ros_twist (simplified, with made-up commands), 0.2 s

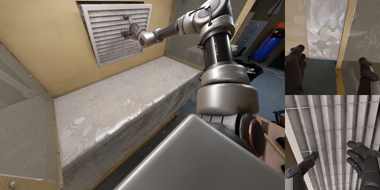R 821 -484 403, 98 1 20, 20 0 -98, 70, tips 0 -45 145, 23 43 147, 0 43 146, -23 43 146. L 582 261 270, 0 0 -100, 0 -100 0, 126, tips 0 76 145, 23 -74 147, 0 -74 147, -23 -74 147. Camera 113 -53 519, 55 -46 -70, -64 -77 0

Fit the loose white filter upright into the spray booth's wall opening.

right_twist: {linear: {x: 0.049, y: 0.004, z: -0.204}, angular: {x: 0.02, y: 0.15, z: 0.00}}
right_gripper: {position: 0.071}
right_thumb: {thumb_x: 0.000, thumb_y: 0.000, thumb_z: 0.000}
right_index: {index_x: 0.000, index_y: 0.000, index_z: 0.000}
right_middle: {middle_x: 0.000, middle_y: 0.000, middle_z: 0.000}
right_ring: {ring_x: 0.000, ring_y: 0.000, ring_z: 0.000}
left_twist: {linear: {x: -0.001, y: 0.003, z: 0.000}, angular: {x: 0.00, y: 0.00, z: 0.00}}
left_gripper: {position: 0.126}
left_thumb: {thumb_x: 0.000, thumb_y: 0.000, thumb_z: 0.000}
left_index: {index_x: 0.000, index_y: 0.000, index_z: 0.000}
left_middle: {middle_x: 0.000, middle_y: 0.000, middle_z: 0.000}
left_ring: {ring_x: 0.000, ring_y: 0.000, ring_z: 0.000}
